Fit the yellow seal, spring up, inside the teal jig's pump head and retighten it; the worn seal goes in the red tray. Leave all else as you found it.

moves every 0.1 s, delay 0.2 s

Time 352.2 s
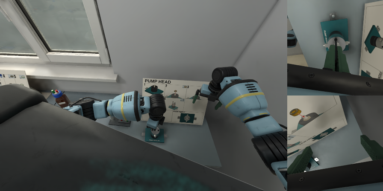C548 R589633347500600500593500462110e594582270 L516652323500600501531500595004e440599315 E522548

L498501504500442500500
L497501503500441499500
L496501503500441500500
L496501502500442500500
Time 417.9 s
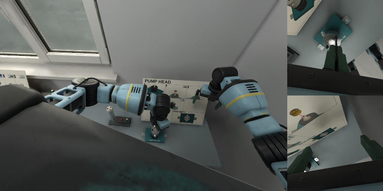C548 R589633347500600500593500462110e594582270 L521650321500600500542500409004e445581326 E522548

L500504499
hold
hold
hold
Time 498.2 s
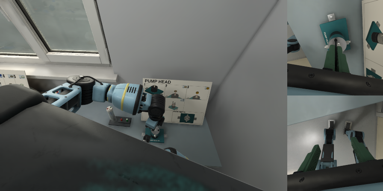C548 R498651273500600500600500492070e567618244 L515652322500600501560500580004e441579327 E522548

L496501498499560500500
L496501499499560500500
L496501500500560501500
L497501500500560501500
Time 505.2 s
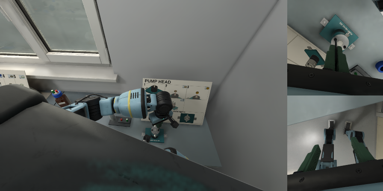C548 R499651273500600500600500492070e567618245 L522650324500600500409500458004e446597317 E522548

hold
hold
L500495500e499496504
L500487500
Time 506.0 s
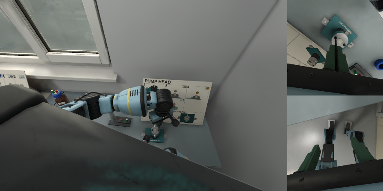C548 R498651273500600500600500492070e567618244 L522645324500600500409500458004e446595318 E522548

L500503500
hold
hold
hold
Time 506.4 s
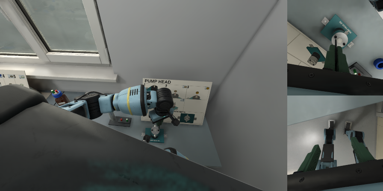C548 R498651273500600500600500492070e567618244 L522645324500600500409500458004e446594318 E522548

L500508500
L500515500
L500513500
L501506500501501500500
L501505500
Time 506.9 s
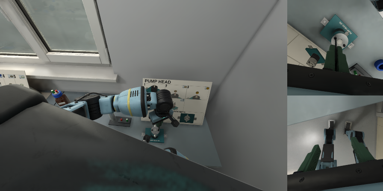C548 R498651273500600500600500492070e567618244 L522648324500600500409499458004e446596318 E522548

L500506500500500500500
hold
hold
L499500500
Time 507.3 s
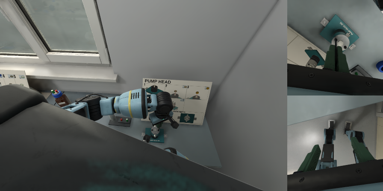C548 R498651273500600500600500492070e567618245 L523651324500600500409500458004e447596317 E522548

L499497499
hold
L500499500
L500503500
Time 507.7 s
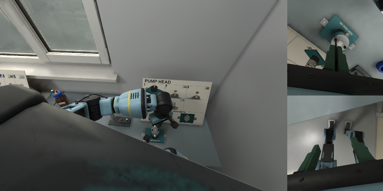C548 R498651273500600500600500492070e567618244 L522650324500600500409500458004e446596317 E522548

L500505500
L500504500
hold
hold
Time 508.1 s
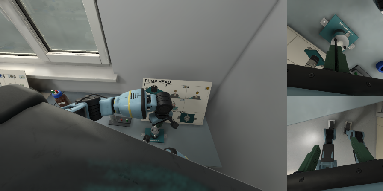C548 R498651273500600500600500492070e567618245 L522651324500600500409500458004e446597317 E522548

L500495500
L500487500
L500482501
L500485500
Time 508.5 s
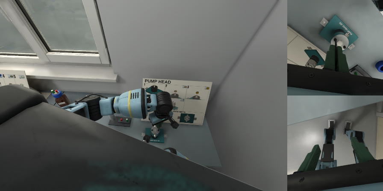C548 R498651273500600500600500492070e567618244 L522648324500600500409500458004e446596317 E522548

L500494500
L501501500
L500503500
hold
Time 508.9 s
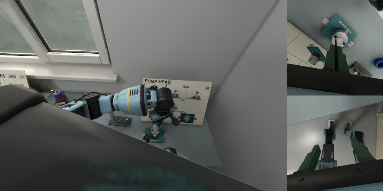C548 R498651273500600500600500492070e567618244 L522644324500600500409500458004e446595318 E522548

hold
hold
L500508500
L500515500e499502498
L500513500
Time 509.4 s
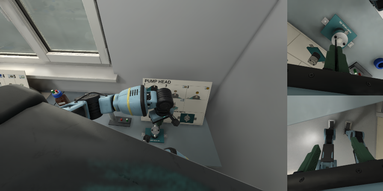C548 R498651273500600500600500492070e567618244 L522645324500600500409500458004e446595318 E522548

L500505501
L500502500
L500501500
hold
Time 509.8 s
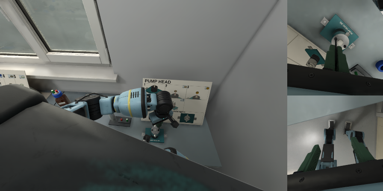C548 R498651273500600500600500492070e567618245 L522650324500600500409500458004e446596318 E522548

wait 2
L500502500
L501503500
L500504500
L500503500
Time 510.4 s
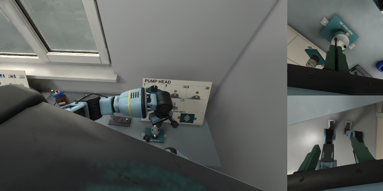C548 R498651273500600500600500492070e567618245 L522650324500600500409500458004e446596317 E522548

hold
hold
hold
L502500500500524500500
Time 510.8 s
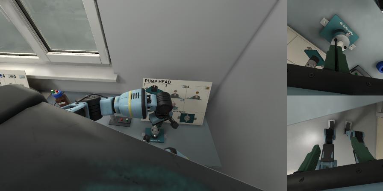C548 R498651273500600500600500492070e567618244 L522651324500600500409500458004e446596317 E522548

L504500500500548500500
L504500499500558500500
L504501498500558500500e503484511
L504501497500558500500e503484510
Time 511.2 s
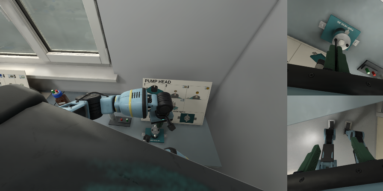C548 R499651273500600500600500492070e568618245 L523651324499600500400499491004e447594319 E522548

L503501497500558500500e504486508
L503501496499558500500
L502501495499559501500
L501501495500559501500
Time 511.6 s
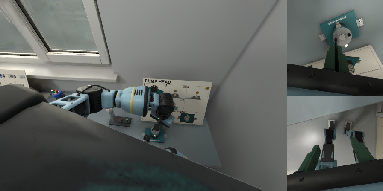C548 R499651273500600500600500492070e567618245 L525651324500600501429499570004e449587323 E522548

L500501495500558500500
L499501495499558500500e501486507
L498501495499558501500
L498501495500558501500
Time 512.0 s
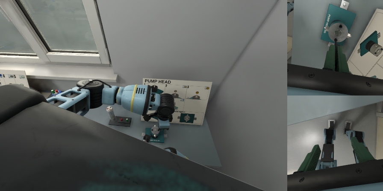C548 R498651273500600500600500492070e567618245 L525651323500600501508499600004e450582326 E522548

L497501496500559501500
L496501497499559501500
L496501498499558501500
L496501499500558501500e501487505
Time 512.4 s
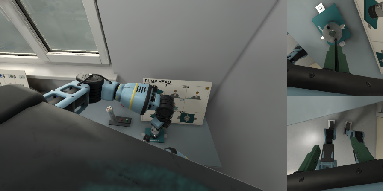C548 R498651273500600500600500492070e567618244 L524651321500600501581499558004e450577328 E522548

L495501499500558501500e502486505
L496501501500558501500
L496501501500559501500
L497501502500559501500
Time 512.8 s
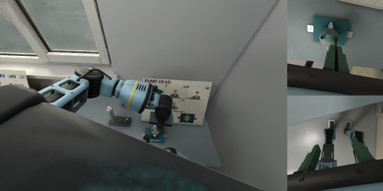C548 R498651273500600500600500492070e567618244 L523651321500600501597500476004e450571330 E522548

L497501502500554501500
L498498501500532501500
L499495500500505500500
L500494498499475500500e500499500
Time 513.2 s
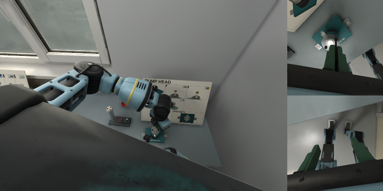C548 R498651273500600500600500492070e567618244 L521651322500600500546500411004e451567331 E522548

L502496497499452500500
L503499498500442500500
L503501498500441500500
L503500499500441499500
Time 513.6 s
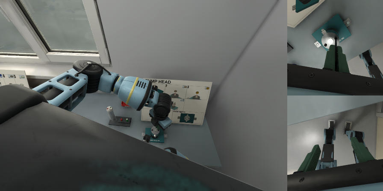C548 R499651273500600500600500492070e567618245 L522650321500600500569500427004e451567331 E522548

L504500499500441499500e500510497
L504500500500441500500e501509497
L504500501500440500500e501511496
L504500502500440499500e499512495
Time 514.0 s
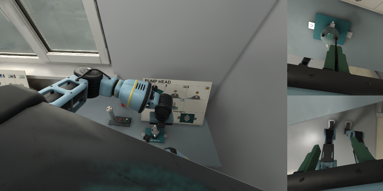C548 R498651273500600500600500492070e567618244 L523650320500600500600500506004e450572330 E522548

L503500502500441499500e499512495
L502501503499441499500
L502501503499440499500
L501500504500440500500e499511495
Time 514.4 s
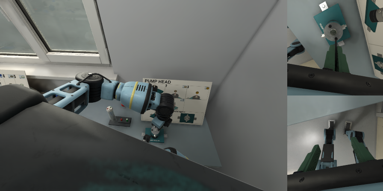C548 R498651273500600500600500492070e567618245 L524650321500600500558500581004e450577328 E522548

L500500504500441500500e499510495
L499500504500441500500e497512494
L498500503500441499500e496513493
L498500503500440499500
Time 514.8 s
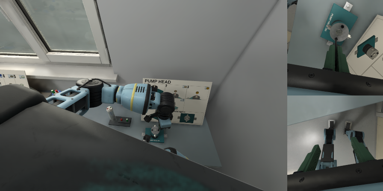C548 R498651273500600500600500492070e567618245 L525650323500600500474500597004e449583326 E522548

L497500502500440499500
L497501501499441499500e496514493
L497500501500441499500
L496500501500440500500
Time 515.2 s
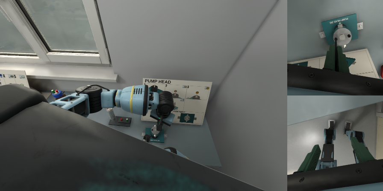C548 R499651273500600500600500492070e567618245 L524650324500600500409500541004e448589322 E522548

L496500499499440499500e497515489
L496500498500441499500e497514489
L497500499500445500500e499515488
L498501498500465500500
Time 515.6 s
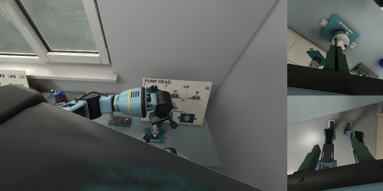C548 R498651273500600500600500492070e567618245 L522650324500600500411500455004e446595318 E522548

L500502499500487500500
hold
hold
hold
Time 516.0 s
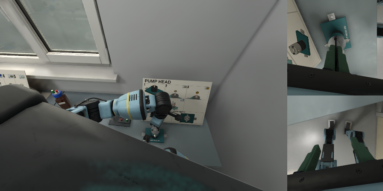C548 R498651273500600500600500492070e567618245 L521650324500600500446500416004e446600314 E522548

L500501500
hold
L501503500
L501504500
L500504500
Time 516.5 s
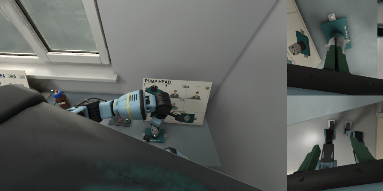C548 R498651273500600500600500492070e567618245 L522651324500600500446500416004e446600314 E522548

hold
hold
L500500500
L500496500
L500497500
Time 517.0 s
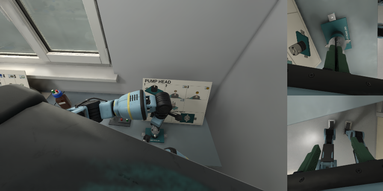C548 R499651273500600500600500492070e567618245 L522651324500600500446500416004e446600314 E522548

hold
L500502500
L500501500
hold
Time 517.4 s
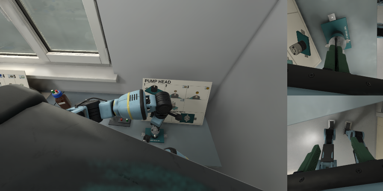C548 R498651273500600500600500492070e567618245 L522650324500600500446500416004e446600314 E522548

hold
hold
L499502499
L499504499
L500504500
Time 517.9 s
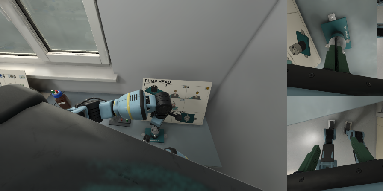C548 R498651273500600500600500492070e567618245 L522650324500600500446500416004e446600314 E522548

L500504500
hold
hold
L500496500
L500488500
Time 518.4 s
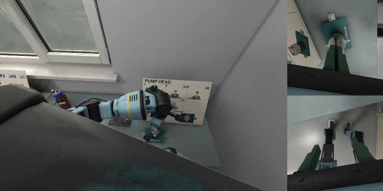C548 R498651273500600500600500492070e567618245 L522651324500600500446500416004e446600314 E522548

L500482501
L499485500
L500494500
L500501500
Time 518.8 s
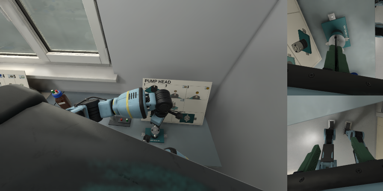C548 R498651273500600500600500492070e567618244 L522646323500600500446500416004e446599315 E522548

hold
L500501500
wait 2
L500508500500501500500e499499501
L500515501500502500500
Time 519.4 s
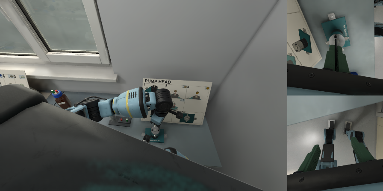C548 R498651273500600500600500492070e567618245 L522645323500600500446500416004e446599315 E522548

L500513501
L500507500
L501505500
L500505500
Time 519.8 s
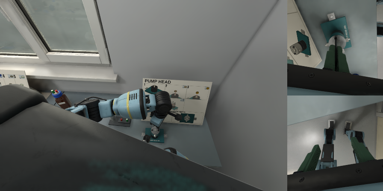C548 R498651273500600500600500492070e567618244 L521650324500600500444500417004e446599315 E522548

L500504499
hold
hold
L500501500
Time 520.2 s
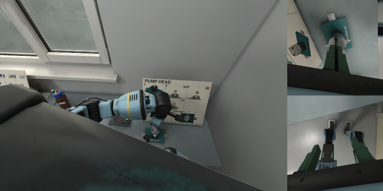C548 R498651273500600500600500492070e567618245 L522651324500600500444500417004e446600315 E522548

L500501500500504500500
L502501501500524500500
L503501502500547500500
L504501502500558500500
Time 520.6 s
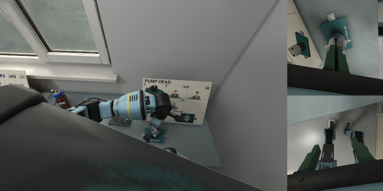C548 R498651273500600500600500492070e567618245 L522651324500600500443500418004e446600315 E522548

L504501501500559500500e503482513
L505501500500559500500e504482512
L505501499500559500500e505484510
L505501497500560500500e505486509
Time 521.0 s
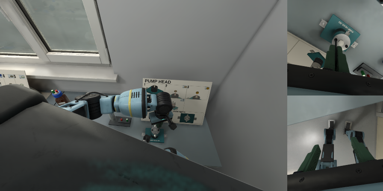C548 R499651273500600500600500492070e567618245 L523652325500600500402500481004e447593319 E522548

L504501497500560500500e505487508
L503501496500559500500e504487507
L503501495500559500500
L502501495500559500500
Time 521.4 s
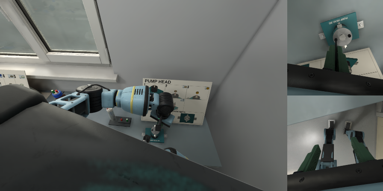C548 R498651273500600500600500492070e567618244 L525652324500600500423500564004e449587323 E522548

L501501494500560501500
L500501494500560501500
L499501495499559501500e502487506
L498501495499559500500e501486506
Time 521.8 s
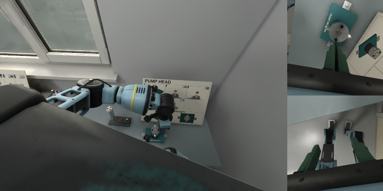C548 R499651273500600500600500492070e567618245 L525652323500600501501499600004e450582326 E522548

L497501496500559500500
L496501496500559501500
L496501497500559501500
L496501498500560501500
